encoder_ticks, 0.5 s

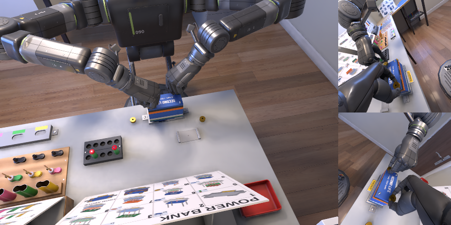R joints 120 41 -104 108 117 -49 -22, 455 -52 104, 0 0 -100, 14 99 0, 7, tips 16 31 124, 15 61 126, 7 45 63, -10 41 57, -22 41 51. L joints 119 45 -101 119 106 -49 -6, 414 53 103, 0 0 -100, -22 98 0, 7, tips 15 -32 124, 16 -62 125, 7 -45 63, -10 -42 56, -22 -42 51. Torso joints 172. Base. Camera 899 -53 669, -57 8 -82, 19 98 -3
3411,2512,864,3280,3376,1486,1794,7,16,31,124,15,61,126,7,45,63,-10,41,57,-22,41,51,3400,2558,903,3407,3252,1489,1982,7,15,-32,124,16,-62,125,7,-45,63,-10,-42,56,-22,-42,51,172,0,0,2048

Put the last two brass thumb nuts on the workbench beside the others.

3297,2396,977,3055,3562,1163,1235,0,16,45,120,18,46,121,7,45,63,-10,43,56,-21,41,51,3507,2498,822,3543,2871,1394,2800,0,17,-38,123,16,-55,123,7,-44,64,-10,-43,56,-21,-41,52,174,0,0,2048
